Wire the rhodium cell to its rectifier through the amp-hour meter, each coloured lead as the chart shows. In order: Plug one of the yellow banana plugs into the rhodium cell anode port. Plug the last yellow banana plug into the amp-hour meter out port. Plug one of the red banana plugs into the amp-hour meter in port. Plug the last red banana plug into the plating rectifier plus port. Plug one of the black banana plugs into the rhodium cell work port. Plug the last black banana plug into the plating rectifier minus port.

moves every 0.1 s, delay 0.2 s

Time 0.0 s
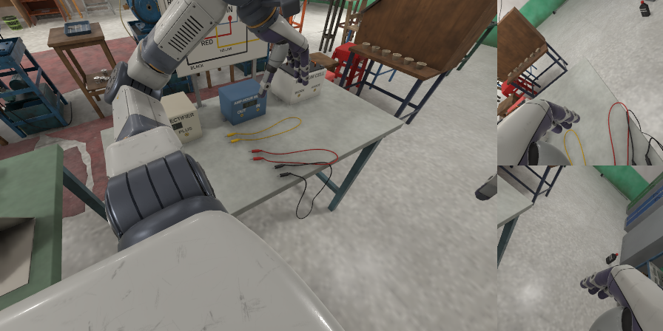C548 R594555295500600500586500552096t515488623i521606624m504606625r487607622l472604602e612524211 L521554358500600500415500448096t515512623i521394624m504394625r487393622l472396602e436557356 E559549

hold
Rm500498500
Ri498500500m500481499r500489501l500498501
Ri496500500m500456485r500458494l502476507
Ri495500500m502445462r502436467l506446496
Rm502458456r503449447l507439468
Ri498500500m502482468r502476456l504462454
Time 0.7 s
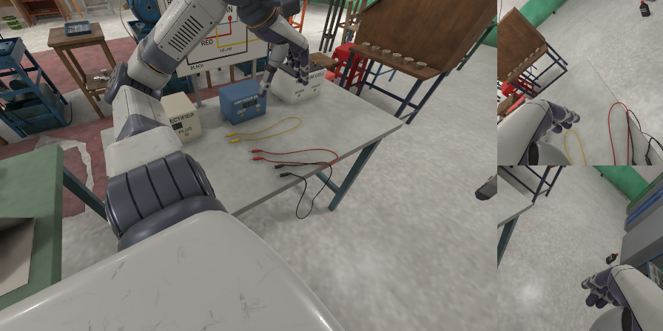C548 R594555295500600500586500552086t515488623i518605624m504573618r487578620l473590608e612524211 L521554358500600500415500448096t515512623i521394624m504394625r487393622l472396602e436557356 E559549

Rl502488463
Rm500499494l500500483
Rt500501500i500499500m500500496r500501495l501500494
R500492500t500511501i500489501e497490498 L500490500
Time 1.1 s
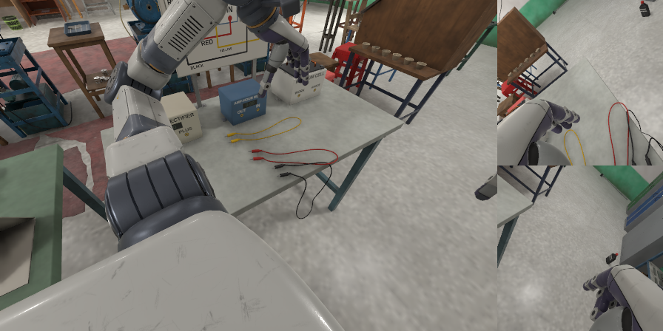C548 R594555295500600500586500552072t515488623i516605624m506544578r490539570l478539563e612524211 L521554358500600500415500448096t515512623i521394624m504394625r487393622l472396602e436557356 E559549

R500478500t500514501i500488501e493477494 L500473500
R500469500t500514499i499485495e491474496 L500458500
R499469499t500511493i500486488 L499452499
R499478499t500513485i500486483 L500455499
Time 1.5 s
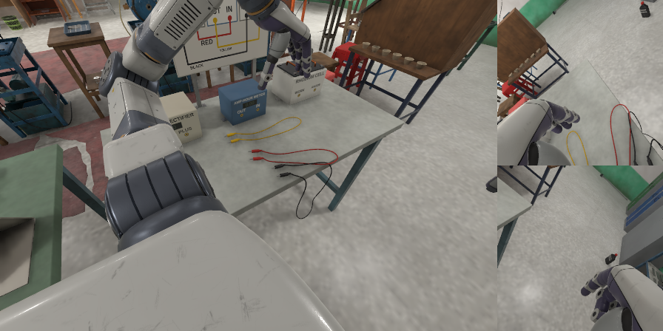C548 R594550295500600500586500552055t515499624i516594625m506544575r490540566l479539559e611520210 L521547358500600500415500448096t515512623i521394624m504394625r487393622l472396602e436552356 E559549

Rt500511485i501490488 L500461500
Rt501511489i501490494 L500474501
Rt501510495i501490499 L500487501
Rt501508498i501495500
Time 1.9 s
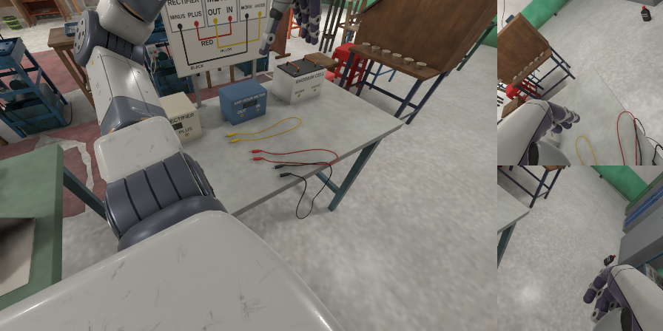C548 R593543295500600500586500552030t516515610i516576608m506544575r490540566l479539559e608515210 L521530357500600500415500448096t515512623i521394624m504394625r487393622l472396602e435534354 E559549

Rt501509499i501495500
Rt500501500i500498499 L500501500
Rt500504498i501491496m500500497r500500498l500501498
Rt501500500i500498500m500499500r501500500l500501500
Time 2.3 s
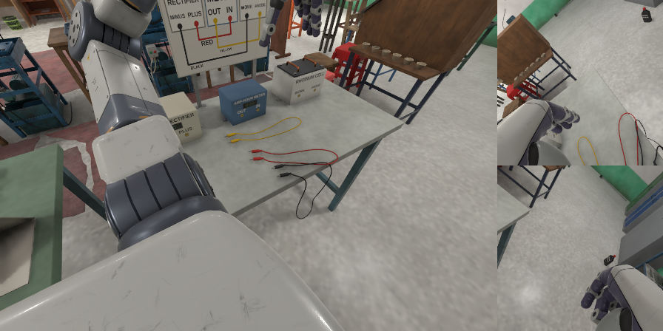C548 R593543295500600500586500552015t517526606i517568608m506544575r490540566l479539559e608515210 L521529358500600500415500448096t515512623i521394624m504394625r487393622l472396602e435531353 E559549

Rt501503500i500499501r500500501l500500501
Rt500502500i500498501m500500501r500500501l500500501 B500500502
Rt501510497i502490496m500500498r500500497l500500498 B500500507
Rt500501500i500501500m500501500r500500499l501500500 B500500513
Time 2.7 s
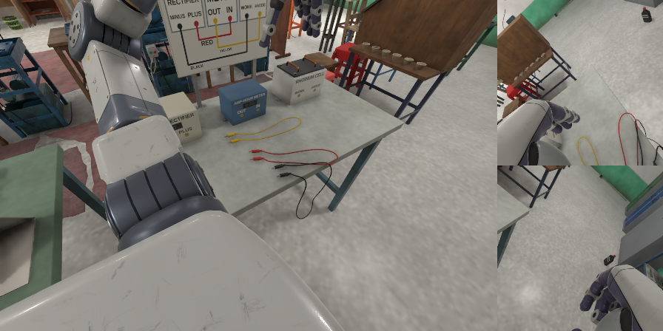C548 R593543295500600500586500552011t518528606i518565608m506543574r490540566l479539559e608515210 L521529357500600500415500448096t515512623i521394624m504394625r487393622l472396602e435532353 E559549

Rl500500501 B500500519
Rr500500502 B500500525
B500500531
B500500537
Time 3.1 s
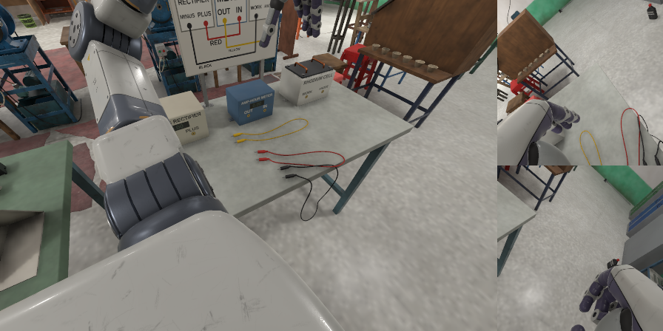C548 R593543295500600500586500552009t518530606i518564607m506544574r490540565l479539559e608515209 L521529357500600500415500448096t515512623i521394624m504394625r487393622l472396602e436532354 E559549

B500500542
B500500547
B500500552
B500500556
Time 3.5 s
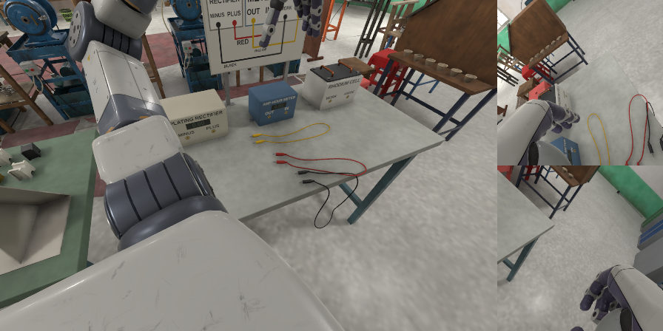C548 R593543295500600500586500552010t517529606i518565607m506544574r490540566l478539560e608515208 L521529358500600500415500448096t515512623i521394624m504394625r487393622l472396602e437532354 E559549

B500500561
B500500566
B500500569
B500500572
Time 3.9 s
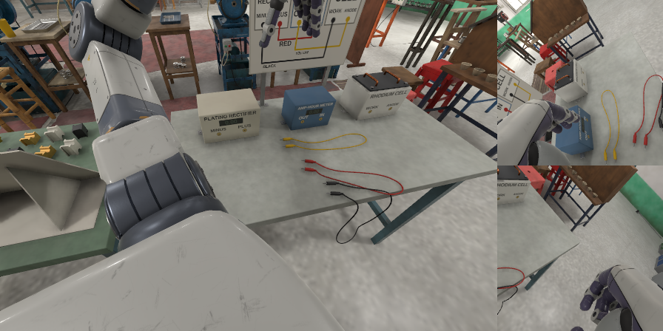C548 R593543295500600500586500552010t517529606i518565607m506544574r490540566l478539560e608515207 L521529358500600500415500448096t515512623i521394624m504394625r487393622l472396602e438532355 E559549

B500500576
B500500578
B500500580
B500500583
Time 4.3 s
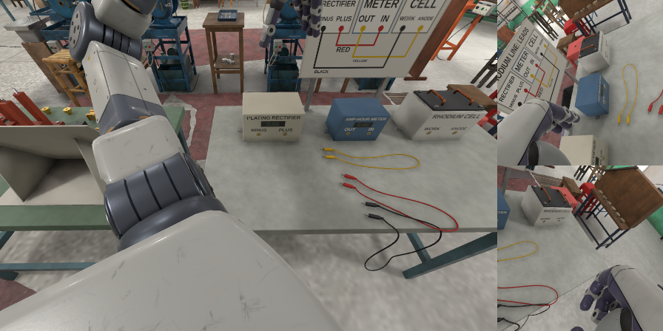C548 R593543295500600500586500552010t517529606i518565607m506544574r490540566l478539560e608515206 L521529357500600500415500448096t515512623i521394624m504394625r487393622l472396602e439532355 E559549

B500500585
B500500586
B500500585
B500500587
